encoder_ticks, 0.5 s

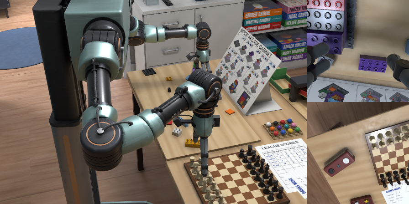R joints -3 72 133 74 -99 -49, 350 -359 325, 0 0 -100, 0 100 0, 126, tips 0 -75 146, 12 74 147, -12 74 147. L joints 6 39 83 40 -91 -73, 440 480 119, 0 -1 -100, -36 93 -1, 73, tips 0 46 145, 12 -44 147, -12 -44 146. Torso joints 767. Base. Camera 232 -1289 1107, -2 84 -54, 100 0 -3
2008,2868,3561,2895,916,1492,126,0,-75,146,12,74,147,-12,74,147,2114,2495,2998,2499,1016,1215,73,0,46,145,12,-44,147,-12,-44,146,767,0,0,2048

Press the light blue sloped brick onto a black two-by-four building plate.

2009,2866,3560,2893,914,1491,126,0,-75,146,12,74,147,-12,74,147,2125,2582,2777,2593,1152,1083,73,0,46,146,12,-44,147,-12,-44,146,767,0,0,2048
